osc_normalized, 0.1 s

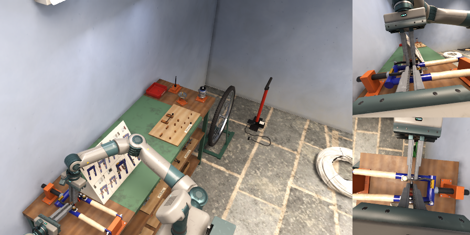R 663 14 130, 2 20 -98, 100 -7 1, 11. L 665 56 120, -1 -98 -20, -100 1 0, 11. Base. Camera -173 645 1568, 30 -69 -66, -89 -45 6

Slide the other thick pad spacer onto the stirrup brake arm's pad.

[-0.005, 0.007, 0.001, 0.000, 0.000, 0.000, 1.00, 0.000, 0.000, 0.000, 0.000, 0.000, 0.000, 1.00, 0.000, 0.000, 0.000]
